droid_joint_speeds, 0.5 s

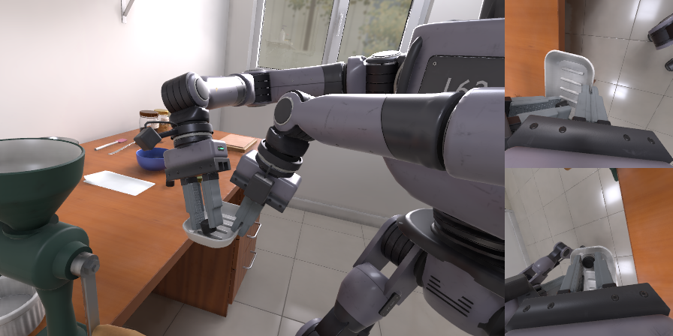R joints 70 51 -75 92 -78 74 -1, 465 -199 92, -5 48 -88, 60 -69 -41, 23. L joints 84 -17 -98 70 -105 68 -48, 405 -188 77, 21 -24 -95, -62 72 -32, 3. Torso joints 314. Camera 616 165 332, -49 -80 -34, -87 49 12

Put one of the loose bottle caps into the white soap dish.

[0.03, 0.02, 0.02, 0.00, 0.03, 0.04, -0.01, 0.60, 0.00, 0.00, 0.00, 0.00, 0.00, 0.00, 0.00, 1.00, 0.000]
